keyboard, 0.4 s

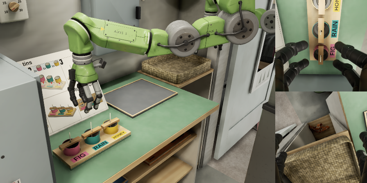R 349 415 1326, 0 100 0, -91 0 -41, 126, tips 18 -74 147, 18 74 147, -18 74 147, -18 -74 147. L -168 448 802, -1 100 0, 71 1 -70, 44, tips 18 30 147, 18 -30 147, -18 -30 147, -18 30 147. Base. Camera 624, 1 45 90, 100 -1 0

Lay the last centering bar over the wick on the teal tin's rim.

esc
